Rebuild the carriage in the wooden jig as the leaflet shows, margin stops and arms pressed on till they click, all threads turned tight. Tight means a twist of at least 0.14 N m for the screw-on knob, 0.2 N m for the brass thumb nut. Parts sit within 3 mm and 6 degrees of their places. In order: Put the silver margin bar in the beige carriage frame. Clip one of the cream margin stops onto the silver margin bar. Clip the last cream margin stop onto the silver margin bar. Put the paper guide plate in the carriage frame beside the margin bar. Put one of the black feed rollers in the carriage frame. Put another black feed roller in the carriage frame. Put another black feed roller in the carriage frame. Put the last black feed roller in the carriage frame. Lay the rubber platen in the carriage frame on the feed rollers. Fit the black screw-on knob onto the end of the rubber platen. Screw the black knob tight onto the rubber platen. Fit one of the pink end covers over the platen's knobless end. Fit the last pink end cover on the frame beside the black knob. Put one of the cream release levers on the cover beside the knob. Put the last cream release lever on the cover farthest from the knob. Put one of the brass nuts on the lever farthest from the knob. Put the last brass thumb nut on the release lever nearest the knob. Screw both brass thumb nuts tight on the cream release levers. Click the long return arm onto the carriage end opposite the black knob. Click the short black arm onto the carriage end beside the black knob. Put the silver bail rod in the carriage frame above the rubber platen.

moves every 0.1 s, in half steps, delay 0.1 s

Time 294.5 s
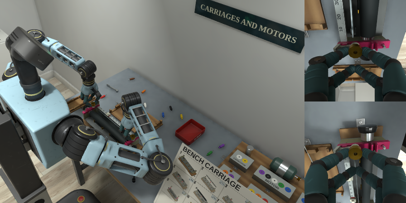C541 R481729457496600507413500450018t519484631i519517631m481506627r481495626e508692383 L424729513496600508413500450017t519517630i519483631m481495627r481505627e359657539

R504498501500554500500 L507498501500554500500
hold
R498498499
hold
R498498499500500500500
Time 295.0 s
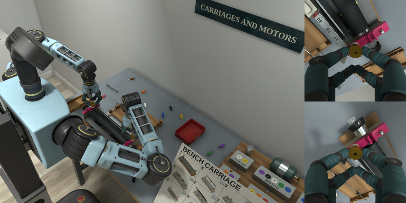C541 R482729457498600508402500482018t519484631i519517631m481506627r481496626e508693383 L426729513498600509402500482017t519517630i519483631m481495627r481505627e359657539

R497498497500496500500t500511496i500483493m500491495r500509495 L497498497500494500500t500489496i500517493m500509495r500491495
R496498499500488500500t500499500i500499500m500501500r500501500 L497498497500488500500t500501500i500501500m500499500r500499500
R493498497500460500500t500498500i500502500m500502500r500498500 L494498495500460500500t500502500i500498500m500498500r500502500e506494499
R487498494500418500500t500496500i500504500m500504500r500496500 L488498493500418500500t500504500i500496500m500496500r500504500e506494499
R483498489500382500500t500494500i500507500m500509502r500489502 L483498489500380500500t500506500i500494499m500490501r500511501e506496499
R481500485500360500500t500494500m500512503r500487503 L481500485500360500500t500507501m500488503r500513503
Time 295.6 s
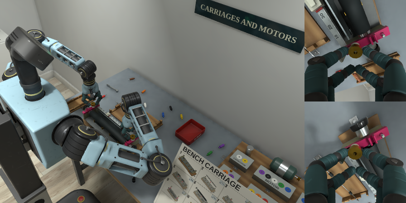C541 R481729457496600508411500455025t519480631i519521631m481509627r481492627e509691383 L425729513496600508411500455025t519521630i519480631m481491627r481508627e359656539

R484500482500354500500t500497500i500502500m500511503r500487503 L484500482501354498500t500502500i500497500m500488503r500512503
R488500480500352500500m500508502r500491502 L488500480501352498500r500509502
R495498478500352500500t500501500m500505501r500494501 L492498478501352498500m500495501r500506501e500502500
R499498476499352502500 L498500477500352500500t500499500m500497501
R503498477499352502500m500502501r500498501 L503500477500352500500r500502501
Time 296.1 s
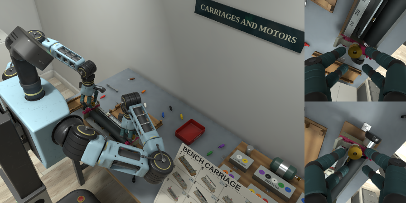C541 R478729453492600500495500400032t519476631i519524631m481522630r481478630e510688383 L422729509492600501495501400032t519524631i519476631m481478630r481523630e359657539

R508500478500352500500 L508500478498352499500
R511500480500352500500 L511500480498352499500e497502500
R514500483500352500500 L513498484501352498500m500499500e497498500
R516498487499352502500 L517498488501352498500e500498500
R519498492499352502500 L519498492500352500500e500500500
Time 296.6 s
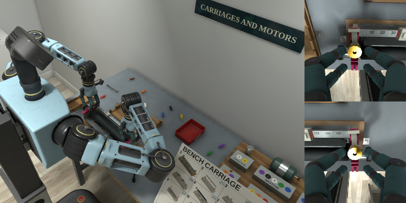C541 R480729449495600493579500439032t519476631i519524631m481524631r481476631e510686383 L424729505495600493579500439032t519524631i519476631m481477631r481524631e359658539

R520498498500352500500 L521500496498352499500
R520498501500352500500 L520500501498352499500
R519500505500352500500 L519500505501352498500e500498500
R518500509500352500500 L517498508500352500500e500492500
R516500513500352500500 L514498514500352500500
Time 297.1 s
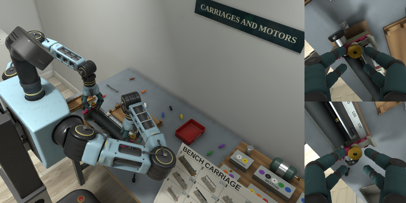C541 R485729449504600492591500540032t519476631i519524631m481524631r481476631e511683383 L428729505504600492591500541032t519524631i519476631m481476631r481524631e358658539

R512498517500352500500 L510498516500352500500
R507498513500378500500i500501500 L507500513501376498500
R502498510500422500500 L504500508501422498500
L500500503
hold
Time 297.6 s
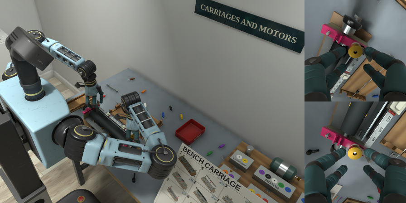C541 R487729452509600498519500598032t519476631i519524631m481524631r481476631e512681383 L431729508509600499518499598032t519524631i519476631m481476631r481524631e358658539

R498500499
hold
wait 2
R497498497500504500500t500505500i500495500m500495500r500505500 L498498499500504500500t500496500i500505500m500505500r500495500
R498498496500508500500 L497498497500508500500
R498498496500512500500t500505500i500495500m500495500r500505500 L498498496500510500500t500496500i500505500r500495500
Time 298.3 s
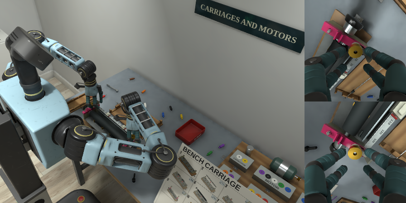C541 R487729452509600498518500598028t519479631i519522631m481522631r481478631e512681383 L431729508509600499518499598028t519522631i519478631m481478631r481522631e358658539

R498500496500520500500t500505500i500495500m500495500r500505500 L498500496500518500500t500496500i500505500m500504500r500495500
R495500491500556500500i500495500m500496500r500504500 L495500491500556500500t500496500i500505500m500504500r500495500
R491500485500598500500t500507497i500489496m500489496r500511496 L491500485500598500500t500497499i500505498m500505498r500495498e500498500
R488500483500630500500t500514494i500478490m500479490r500521490 L488500483500632500500t500490496i500517493m500516494r500484493e500496500
R484500485500644500500t500520490i500469483m500472484r500527484 L485500483500644500500t500482492i500528486m500525487r500475487
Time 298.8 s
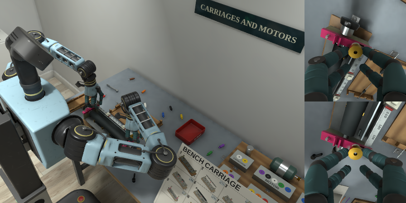C541 R487729451508600496544500590020t519482631i519519631m481515631r481485631e512682383 L430729507508600497544499590021t519519631i519482631m481483631r481516631e358658539

R480498486501648498500i500470484m500480488r500520488 L480498486499648502500t500481491i500530484m500524487r500476486
R479498491500648497500t500521491i500469484m500482490r500518490 L479498491502648501500t499480492i500532484m500518490r500482490
R478498495500648500500 L478498495502648501500i500531483
R477498500500648500500t500520491 L477498500500648500500e503498500
R479498504500648500500 L479498504499648502500e502492501
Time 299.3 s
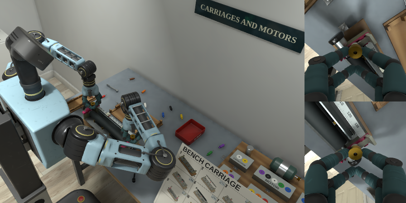C541 R483729448501600491600500506018t519484630i519517631m481505627r481495626e511685383 L427729504501600492600500506018t518517630i519483631m481494626r481505626e358658539

R480498509500648500500 L479498506500648500500
R483498512501648498500 L481498511500648500500
R486498514501650498500 L485498516502648501500
R489498517501648498500 L489498517502648501500e508496499
R493498518500648500500 L492498519502650501500e506494499
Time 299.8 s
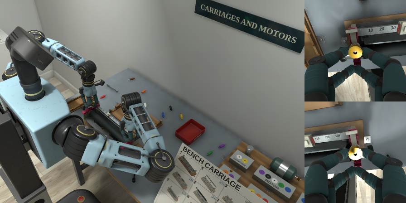C541 R479729451492600496543500410018t519484630i519517631m481505627r481495627e510689383 L423729507492600497544500410018t518517630i519483631m481494627r481505626e359658539

R498498519500648500500 L498498519500650500500e500492500
R502498520500650500500 L502498520500648500500e504496498
R506498518501648498500 L508498519500648500500e500496500
R510498516501648498500 L510498516502648501500e503496500
R514498511501648498500 L516498513502648501500e502498501
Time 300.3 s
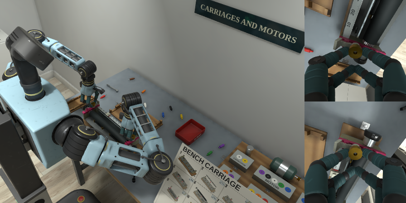C541 R479729455492600504450499413018t519484630i519517631m481505627r481495627e509691383 L423729511493600505451500413018t518517630i519483631m481494627r481505626e359657539

R517498508500642500500 L515498510502640501500e503498500
R512498504500602500500 L512498504500600500500
L506498502500554500500
hold
hold
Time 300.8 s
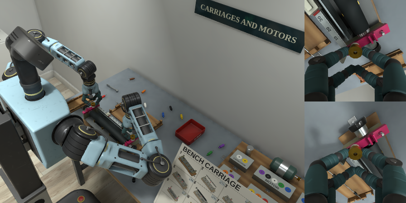C541 R482729457498600508402500482018t519483630i519517631m481505627r481495627e508693383 L426729513498600509402500481018t518517630i519483631m481494627r481505626e359656539

hold
R496498499500494500500t500516494i500476489m500486492r500514492 L498498499500494500500t500485494i499524489m500514493r500487493
R494498498500482500500t500505498i500491497m500495498r500505498 L496498499500482500500t500495498i500509497m500505498r500495498
R490498497500446500500t500499500i500501500m500501500r500499500 L491498495500446500500t500501500i500499500m500499500r500501500
R485498493500406500500t500497500i500503500m500503500r500497500 L485498493498406499500t500503500i500497500m500497500r500503500
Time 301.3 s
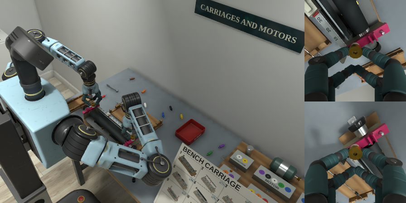C541 R482729457498600508403500476019t519482630i519518631m481506627r481494627e508693383 L426729513498600509403500476019t518518630i519483631m481493627r481505627e359657539

R483498489500376500500t500496500i500505500m500505500r500495500 L483498489498376499500t500504500i500495500m500495500r500505500e500502500
R484500485500364500500t500494500i500507500m500512502r500488502 L483498486501364498500t500506500i500494500m500489502r500512502
R487500481500362500500t500494500i500505500m500513503r500487503 L487500481500360500500m500488503r500513503
R489500478500360500500t500498500i500502500m500511503r500489503 L491500480500360500500t500502501i500498500m500489503r500512503
R494498479500360500500m500507502r500493502 L494500479500360500500m500493502r500508502e503502500
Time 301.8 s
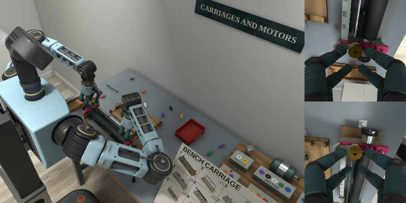C541 R479729455492600503457500410033t519475631i519525631m481518629r481482629e509690383 L423729511492600504457501410033t518525630i519476631m481482629r481517629e359658539

R498498477500360500500i500499500m500505501r500496501 L496500479500360500500m500495501e500498500
R502498478500360500500r500497501 L502498478501360498500r500503501
R506498479500360500500 L505498478501360498500
R509500482500360500500 L508500481500360500500
R513500484499360502500 L513500484498360499500e501500498
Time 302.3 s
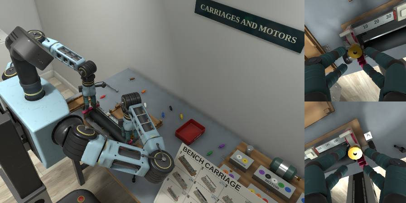C541 R479729451493600496545500411032t519476631i519524631m481523631r481477631e510688383 L423729507492600497546501411032t518524631i519476631m481477631r481523631e359658539

R516500487499362502500 L517500488498360499500
R518498491500360500500 L518498491501360498500
R519498495500360500500 L518498494500360500500
R520498498500360500500 L518498497500360500500
R519498502500360500500 L517500504500362500500e500496500
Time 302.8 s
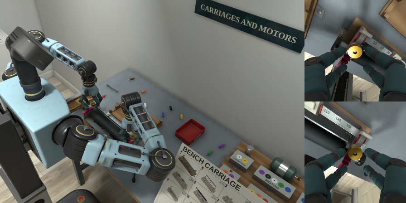C541 R483729448500600491600500502032t519476631i519524631m481524631r481476631e511685383 L427729504500600492600500502032t518524631i519476631m481476631r481524631e358658539

R516500505500368500500 L518500507501368498500
R511500506500406500500 L511500506501406498500
R506500502500450500500
L500498500500482500500
hold
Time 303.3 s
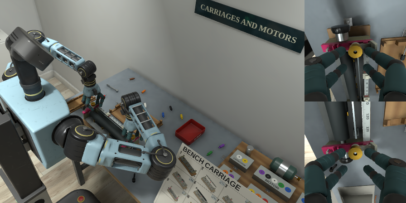C541 R486729449506600493575500567032t519476631i519524631m481524631r481476631e512683383 L430729505506600495574499567032t518524631i519476631m481476631r481524631e358658539

hold
hold
R498498499500502500500t500511500i500489500m500489500r500512500 L498500499500504500500t500487500i500512500m500511501r500488500
R497498497500506500500 L498500499500508500500
R497498497500510500500t500511500i500489500m500489500r500511500 L497500497500512500500t500492500i500511500m500511500r500489500
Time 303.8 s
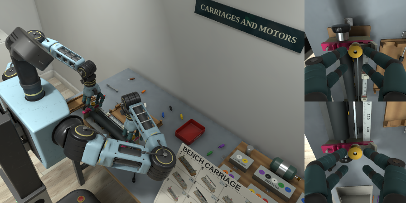C541 R486729449506600493575500566021t519482631i519519632m481517631r481484631e512683383 L430729505506600494575500567020t518518632i519481632m481483632r481516631e359658539

R495498496500516500500t500510495i500483492m500485493r500516492 L497500495500516500500t500489494i500518492m500516493r500484493
R495500496500530500500t500526485i500460473m500465476r500535475 L494500495500528500500t500473483i500540473m500535475r500466475
R493500497500548500500t500537471i500448448m500456454r500544453 L492500494500546500500t500463473i500549455m500541460r500459460
R488498493500574500500t500538471i500449447m500461458r500539457 L489498494500574500500t500462473i500550453m500537462r500463462
R484498495501598498500t500540471i500448446m500460457r500540457 L485498493500600500500t501462472i500550449m500538460r500463460
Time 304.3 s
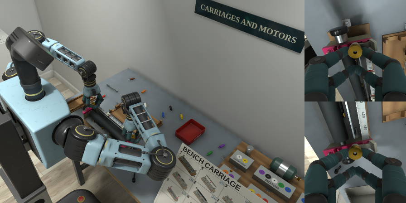C541 R485730449504600492586500550016t519484629i519516631m481505626r481496626e511684383 L429730505504600493586500551016t518516630i519483631m481495626r481504626e359658539

R481496495501614498500t500539472 L481498495500616500500i500551448m500538459e503498500
R481496498500620500500 L481498498500620500500r500463459e506496499
R482496501500616500500 L480496502500616500500e500494500
R485496503500606500500 L483498505500604500500
R487498503500574500500 L489498504500572500500
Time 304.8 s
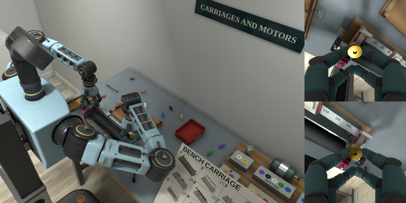C541 R482729448498600491596500473016t519484629i519517631m481505626r481496626e511686383 L425730504497600492596500473016t520516630i519483631m481495626r481504626e359658539

hold
hold
R498496499
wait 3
Lt498462472i501551447
R500494497
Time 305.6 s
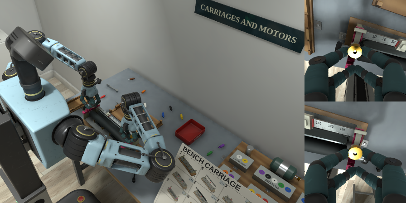C541 R481729449496600492587499451016t518484629i519517631m481505626r481496626e510687383 L424730505495600493587501451016t520516630i519483631m481495626r481504626e359658539

hold
L498496499
Lt502462473i501551447
hold
hold
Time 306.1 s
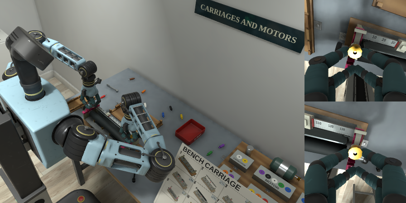C541 R481729449496600491587500451016t518484629i519516631m481505626r481496626e510687383 L424730505495600493587501451016t518516630i519483631m481495626r481504626e359658539

R497496500501524498500 L496498502501524498500
R493496502501548498500 L492498504501548498500
R492496504501570498500 L491498508501576498500
R492496507503574500500 L490498510500592500500
R495496503502554501500 L491496514500602500500e503494500
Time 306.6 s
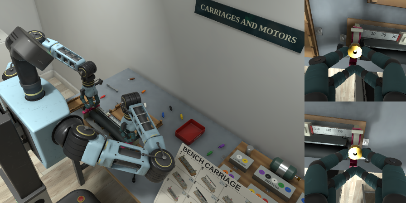C541 R480729449495600493576499435016t518484629i519516631m481505626r481496626e510687383 L423730505494600494575501433016t520516630i519483631m481495626r481504626e359658539

R497494500502530501500 L493496512500600500500
R498494499i500448445 L497498510500572500500t498463473i501551446
L498498506500540500500
hold
hold
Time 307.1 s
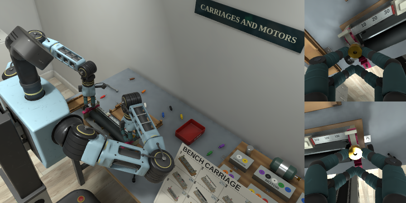C541 R479729450493600494559500419016t518484629i519517631m481505626r481496626e510688383 L422730508491600498525501403016t518516630i519483631m481495626r481504626e359658539

hold
L499496502501524498500
L499496504500544500500
L498496506500548500500
L499496504498536499500
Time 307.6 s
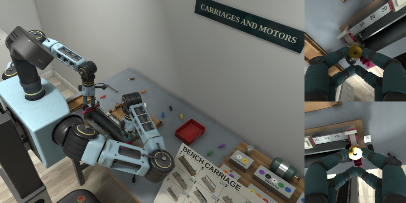C541 R479729450493600494559500419016t518484629i519517631m481505626r481496626e510688383 L422730508491600500514501401016t517516630i519484631m481495626r481504626e359658539

hold
hold
hold
hold
Lt503462474i501550447
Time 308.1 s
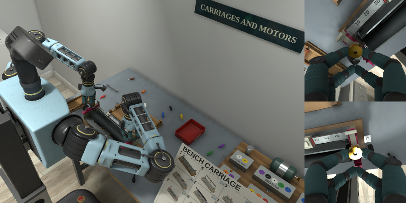C541 R479729450493600494559500419016t518484629i519517631m481505626r481496626e510688383 L421730509491600500499500400015t516516630i519484630m481495626r481504626e359658539

hold
L503496500501512498500
L505496504501534498500
Rt501539473i499448444 L508496506501560498500
L508496509500580500500e506492499
